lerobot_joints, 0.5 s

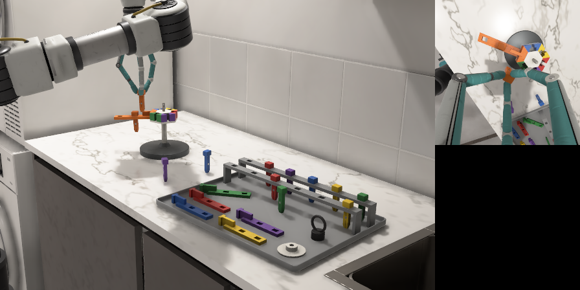R joints 105 18 -85 84 -82 101 -61, 515 29 199, 3 -3 -100, 61 -79 5, 13, tips 0 -11 198, 12 6 199, -12 7 199. Torso joints 352. Base. Camera -357 -1445 588, 59 75 -31, 79 -62 0
{"j1.pos": 104.8, "j2.pos": 18.4, "j3.pos": -84.8, "j4.pos": 84.0, "j5.pos": -81.7, "j6.pos": 101.3, "j7.pos": -61.4, "grip.pos": 7, "thumb_x.pos": 0.0, "thumb_y.pos": -11.1, "thumb_z.pos": 198.2, "index_x.pos": 11.6, "index_y.pos": 6.2, "index_z.pos": 198.9, "middle_x.pos": -12.4, "middle_y.pos": 6.5, "middle_z.pos": 199.2, "t1.pos": 351.8, "forward.pos": 0.0, "left.pos": 0.0, "turn_left.pos": 0.0}

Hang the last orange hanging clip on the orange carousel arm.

{"j1.pos": 104.0, "j2.pos": 7.5, "j3.pos": -85.1, "j4.pos": 80.0, "j5.pos": -82.2, "j6.pos": 99.9, "j7.pos": -61.2, "grip.pos": 0, "thumb_x.pos": 0.0, "thumb_y.pos": -3.2, "thumb_z.pos": 195.6, "index_x.pos": -2.3, "index_y.pos": 0.8, "index_z.pos": 193.8, "middle_x.pos": 1.6, "middle_y.pos": 0.3, "middle_z.pos": 194.2, "t1.pos": 351.8, "forward.pos": 0.0, "left.pos": 0.1, "turn_left.pos": 0.0}
